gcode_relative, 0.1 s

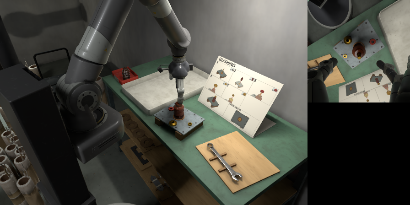R 574 9 218, 1 0 -100, 70 72 1, 108, tips 0 -71 176, 30 125 157, 0 60 178, -30 122 160. Base. Camera -218 -651 885, 56 60 -58, 70 -71 -6

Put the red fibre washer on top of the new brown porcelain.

G91 G1 X5.0 Y14.4 Z0.5 A-0.1 B0.1 C-5.3 S89.8
M100 (thumb) 0.0 2.5 0.0
M100 (middle) 0.0 -3.9 -0.6
